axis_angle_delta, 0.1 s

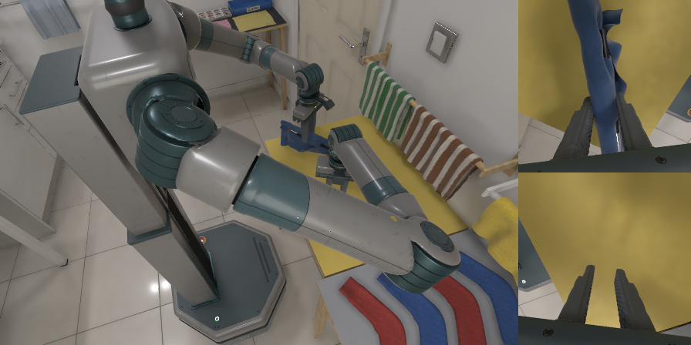R 452 -131 850, 0 0 -100, 86 -51 0, 30. L 480 144 866, 3 1 -100, -83 -55 -3, 31. Base. Camera 132 -585 1641, 12 63 -77, 95 -30 -9

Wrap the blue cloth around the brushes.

right position: 0.0 0.0 0.0
left position: 0.5 1.4 0.6; rotation: -0.05 0.01 1.00 10.5; gripper: 2.6
base: 0.0 0.0 0.0
